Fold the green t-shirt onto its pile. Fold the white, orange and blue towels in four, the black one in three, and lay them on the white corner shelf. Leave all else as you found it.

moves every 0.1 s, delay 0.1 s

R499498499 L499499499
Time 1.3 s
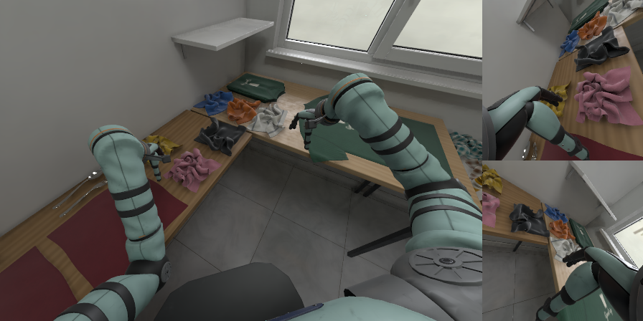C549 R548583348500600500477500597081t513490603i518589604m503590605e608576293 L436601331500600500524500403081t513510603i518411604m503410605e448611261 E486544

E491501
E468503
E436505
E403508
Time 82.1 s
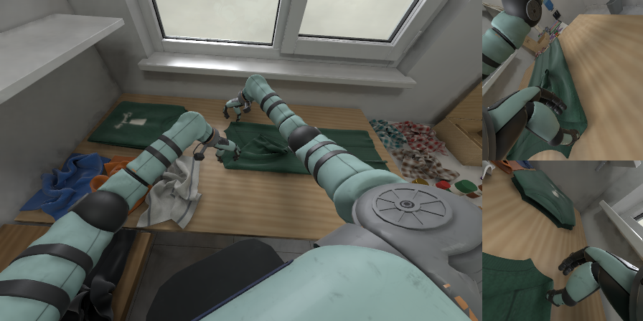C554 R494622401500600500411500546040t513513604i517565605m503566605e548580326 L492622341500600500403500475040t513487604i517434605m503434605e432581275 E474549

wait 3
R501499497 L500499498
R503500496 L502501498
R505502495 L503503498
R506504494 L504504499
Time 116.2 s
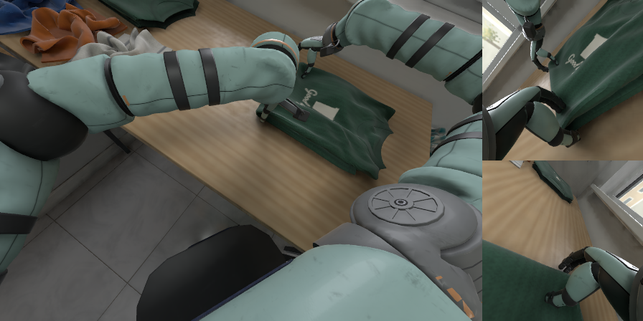C564 R558580375500600500452501588043t512511605i518567605m503567605e613530296 L527580327501600501461502408044t513488604i518431605m503431605e447540278 E474549

R501503498t501504500i500495500m500495500 L500503500t500496500i500505500
R501503498t501504500i500495500m500495500 L500503501i500505500m500504500
R501503498t501504500i500495500m500495500 Lt500497500m500504501
R501503498t500504500i500495500m500495500 L500503500t500497500i500504500m500504501
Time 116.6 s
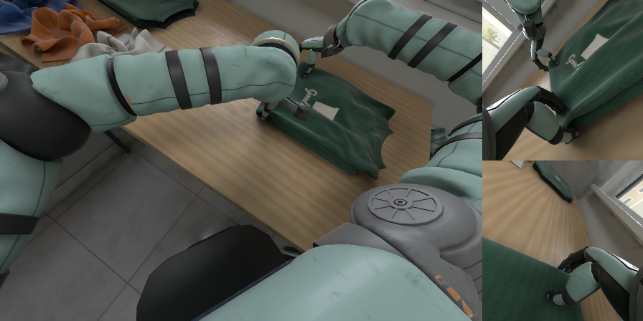C564 R558580374500600500452500588035t512514604i518561605m503561605e613529295 L527580327501600501461502408037t513484604i517434605m503435604e448540278 E474549

R501503498t500504500i500495500m500495500 L501503501t500497500i500504500
R501503498t500504500i500495500m500495500 Lt500497500i500504500m500504500
R501503498t500504500i500495500m500494500 L500503500t500497500i500504500m501504500
R501503498i500495500m500494500 L500503501t499497500m501504500
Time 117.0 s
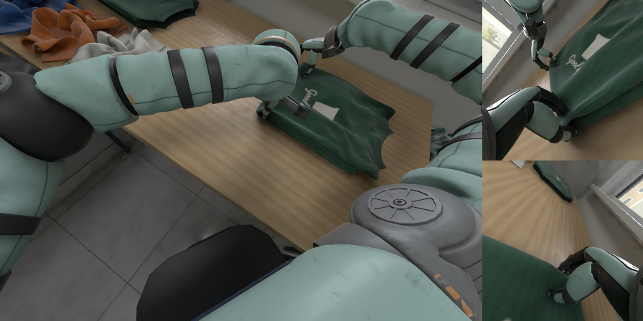C564 R559580374500600500452500588026t512517604i518555605m503556606e613528295 L528580328501600501461502408031t513481604i517437605m503438605e449540278 E474549

R501503498t501504501i500495500m500494500 L501503501t499496500i500504500m500504500
R501503498t501504500i500495500m500494499 Lt500496500m500504501
R501503498t501505500i500494500m500493499 L500503500t500496500i500503501m500504501
R501503497t501506500i500494500m500493499 L501503501t500496500i501503501m500504501
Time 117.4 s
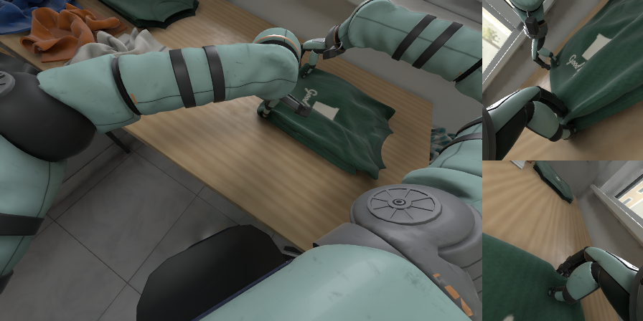C564 R559580373500600500452500588017t512520604i518550606m503550606e613527294 L528580329501600501461501408025t513478605i517440605m503441605e449540278 E474549

R502503497i500493499 Lt500496500i500504500m500505500
Rt501506500i500493499m500494500 L500504500t500495500i500505500m500505500
R501503498t501506500i500493498m500494499 L501504501t500494500i500505500m500505500
Rt501501500i499493498m500493499 Lt500494499m501500500
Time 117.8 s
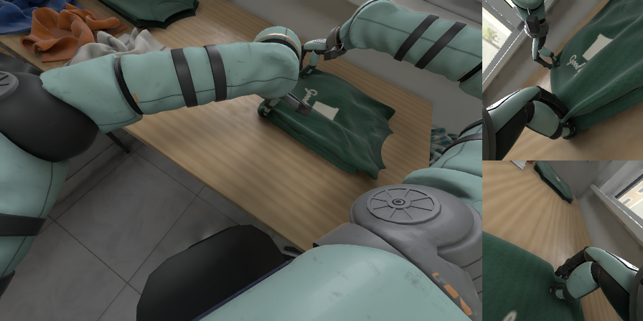C564 R559580372500600500452500588010t512522605i519545606m503545607e614526293 L528580330501600501461501408019t513475605i517443605m503445605e450540278 E474549

R501504499t501510498i499493498m501495498 Lt500493499i500505500m500499500
Rt503525491i497484493m501490495 Lt500493499i500505500
Rt505538482i496476486m502486491 Li500501500
Rt506540478i496475484m502484490 Lt499494499
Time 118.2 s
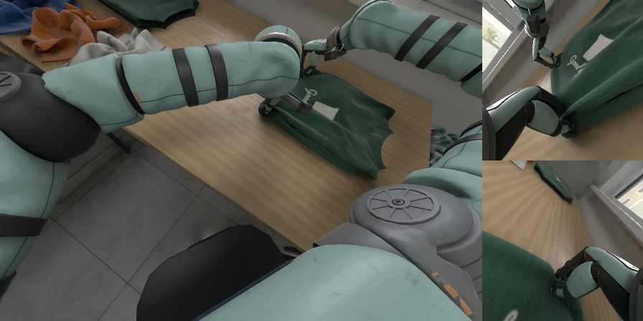C564 R559580372500600500452500588004t511525604i518540605m502542606e614526293 L529580330501600501461501408013t513471605i517445606m503445605e451540278 E474549

Ri496475484 Lt500494499
Rt507539479i496475484
Lt500494499
Lt500498499i501503499
Rm502483490 Lt502483493i500513496m501505498
Lt504470484i499522491m501510496
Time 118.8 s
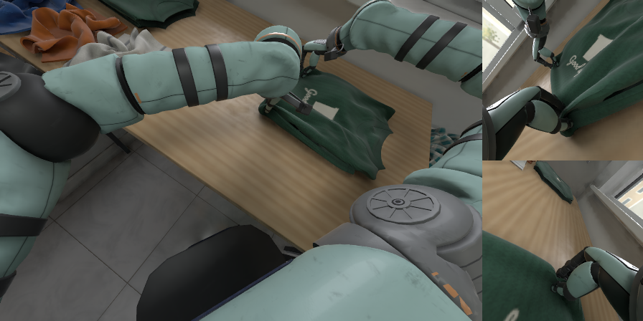C564 R559580372500600500452500588002t511526604i518540605m503543606e614526293 L529580330501600501461501408011t513468605i517444606m503445605e451540278 E474549

Rt507539479 L499503499t505464477i499526488m501513495
R500498500 L499498500500500500500t506467478i500523489
R500492501501500501500 L498492501
R499485502503500501500i496474483 L498484502502499500500
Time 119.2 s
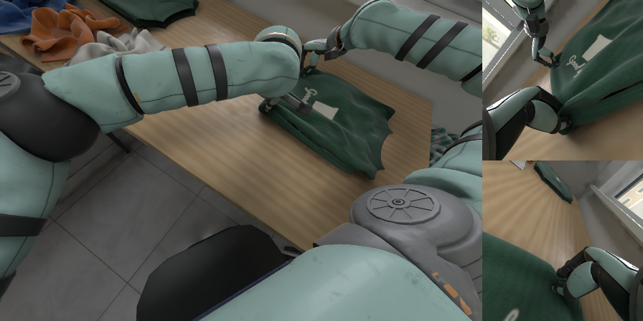C564 R559580372500600500452500588002t511527604i518540605m503543607e614526293 L529580330501600501461501408002t512464603i517450604m504449603e450540278 E474549

R498477503504500501500 L497477503503499499500t506467478
R496473508504501502500m502482489 L496473506504498498500
R496472513505501503500 L495473512506496498500
R496476519505501503500 L494477518506496498500i499523489
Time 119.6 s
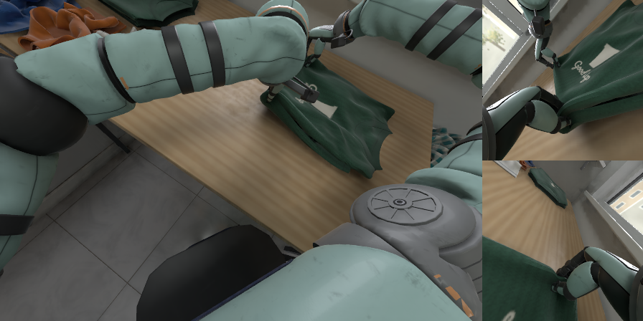C564 R558571374498600505452495588002t511527604i518540605m503543607e613524292 L528571332502600505462506408002t513463603i518449604m505450603e449535277 E474549

R495480523505502503500 L494479521505496498500
R493482524506502503500 L493482523506496498500
R492483524506502502500 L491484523506496498500t506467478
R489484524506502502500 L488484522506495498500
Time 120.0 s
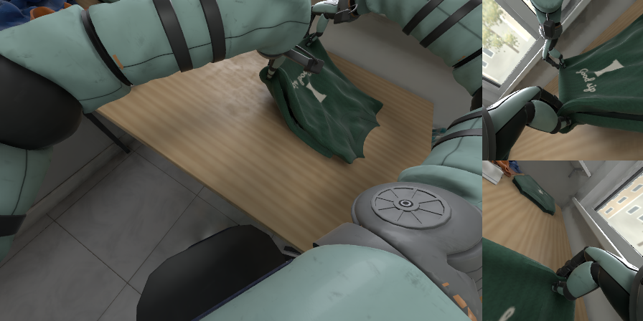C564 R556562385493599512455486588002t511527604i518540605m503543607e610530297 L525562341504599514468514406002t512463603i517449604m505450603e451532277 E474549

R485486523506502502500 L486486521506495498500
R484489520505502502500 L485490519505496499500
R485492517504502502500 L485492516504497499500
R487494513504501501500 L487494512504498499500
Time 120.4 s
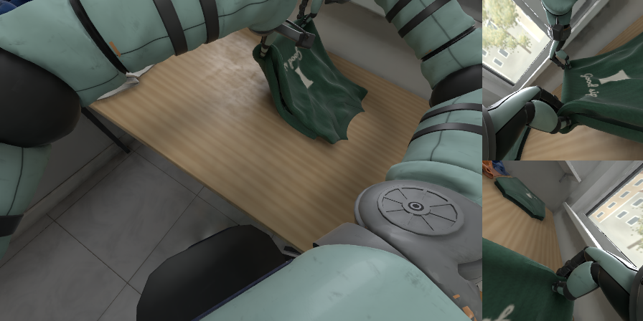C564 R550557396490598520458478588002t511527604i518540605m503543607e603536306 L520557352506598521475522406001t512463603i517449604m505449603e451531277 E474549

R490496509503501501500 L491496508
R494497504 L495497503501499500500
L498498499501499500500
R500498498501500500500
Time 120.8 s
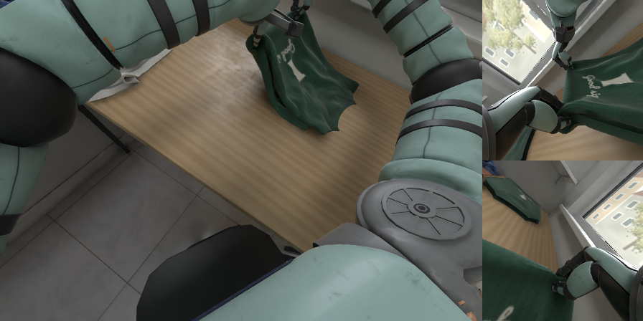C564 R546555401489597523459475588002t511527604i518540605m503543607e599538310 L516555357506597525477525406001t512463603i517449605m505449603e451531277 E474549

hold
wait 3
L500499498
hold
hold
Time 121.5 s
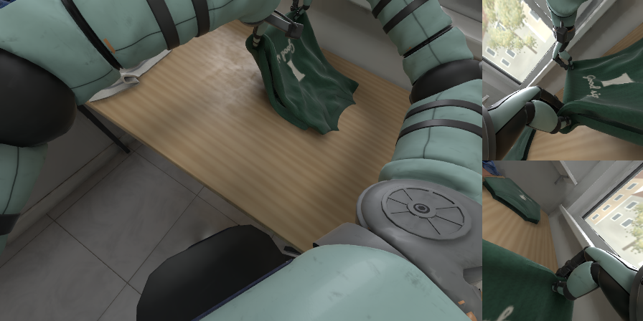C564 R546555401489597523459474588002t511527604i518540605m503543607e599538310 L516555357506597525478526406001t512463603i517449605m505449603e450531277 E474549

hold
E507494
E529474
E559448
E583427
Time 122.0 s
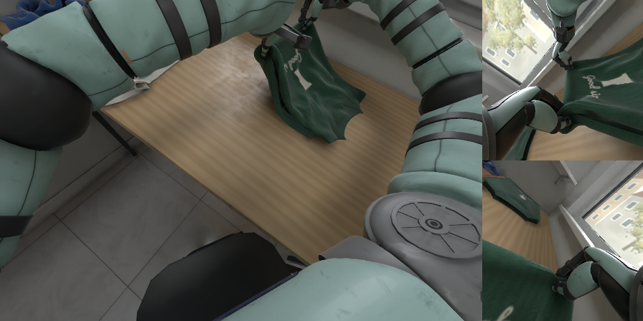C561 R558556396491597524465474590002t511527604i518540605m503543607e604539302 L524556354507597525472526408001t512463603i517449605m505449603e454532279 E478545

E588423
E570438
hold
hold
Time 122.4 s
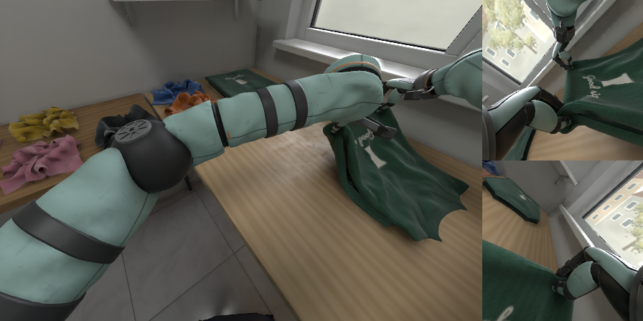C545 R609561363499597526497474597002t511527604i518540605m503543607e622544258 L564561334515597521443526422001t512463603i517449605m505449603e472536286 E498528

R499498499
hold
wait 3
B501501500
B506504500
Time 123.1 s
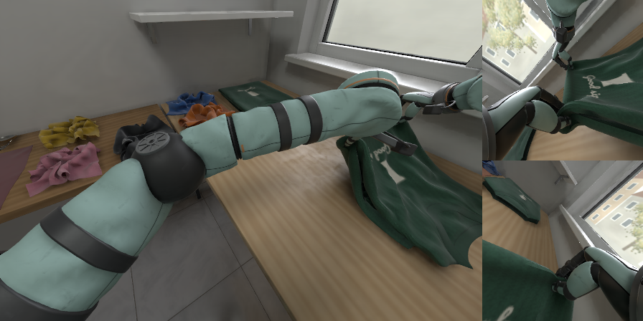C544 R614562358500597526500474597002t511527604i518540605m503543607e623544254 L567562331516597521440526424001t512463603i517449605m505449603e475537286 E500526

B513508500
B521512500
B528516501
B534520501
